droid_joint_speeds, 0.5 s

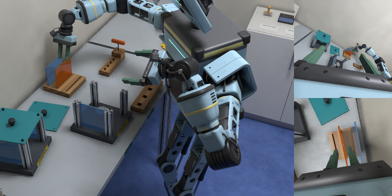R joints 99 70 -98 78 104 -70 -40, 500 -496 176, 22 22 -95, 71 -71 0, 30. L joints 71 59 -14 131 93 -69 -137, 377 196 530, 61 -74 -29, -63 -68 39, 110. Torso joints 515. Base. Camera 792 1301 1325, -31 -72 -62, -93 37 3

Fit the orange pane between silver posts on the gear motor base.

[-0.16, -0.08, -0.01, -0.07, 0.00, 0.16, -0.03, 0.73, 0.00, 0.00, 0.00, 0.00, 0.00, 0.00, 0.00, 0.00, 0.000, 0.000, 0.000, 0.000]
